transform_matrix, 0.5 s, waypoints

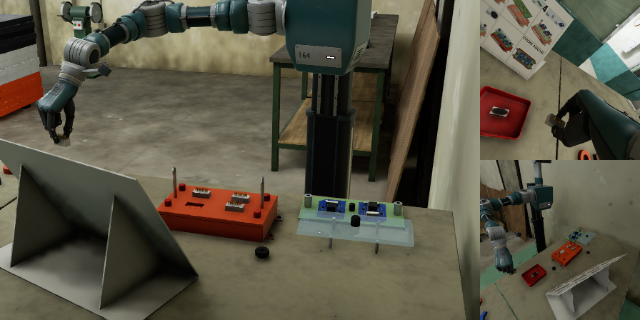R 584 -494 143, 0 -2 -100, 99 -13 0, 5, tips 15 33 124, 15 61 125, 7 45 63, -10 42 56, -22 42 51. Base. Camera 1604 543 624, -83 -43 -37, -46 89 0
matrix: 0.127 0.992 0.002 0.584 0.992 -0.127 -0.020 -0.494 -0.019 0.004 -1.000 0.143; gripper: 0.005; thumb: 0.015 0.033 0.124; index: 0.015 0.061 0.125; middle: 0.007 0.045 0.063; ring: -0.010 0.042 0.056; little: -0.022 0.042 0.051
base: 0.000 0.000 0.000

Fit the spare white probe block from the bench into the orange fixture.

matrix: 0.028 1.000 0.003 0.587 1.000 -0.028 -0.014 -0.379 -0.014 0.004 -1.000 0.165; gripper: 0.000; thumb: 0.017 0.047 0.120; index: 0.017 0.048 0.120; ring: -0.010 0.043 0.056; little: -0.021 0.041 0.051
